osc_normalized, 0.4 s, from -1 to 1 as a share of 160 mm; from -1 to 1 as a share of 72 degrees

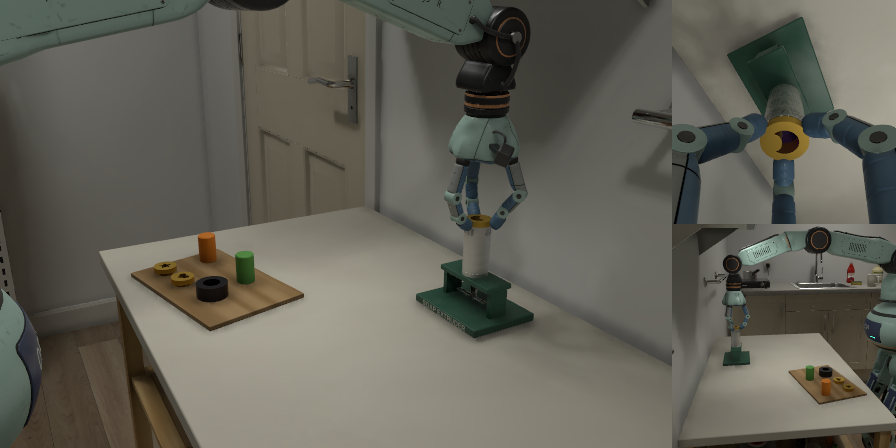R 700 -13 148, 2 2 -100, -55 84 1, 32, tips 0 -23 146, 21 12 145, -21 12 146. Base. Camera 64 -688 454, 48 81 -33, 86 -51 -1

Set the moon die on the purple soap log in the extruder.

[0.000, 0.000, -0.003, 0.000, 0.000, -0.014, 0.57, 0.000, -0.071, 0.027, 0.091, 0.051, 0.040, -0.095, 0.053, 0.043, 0.000, 0.000, 0.000]
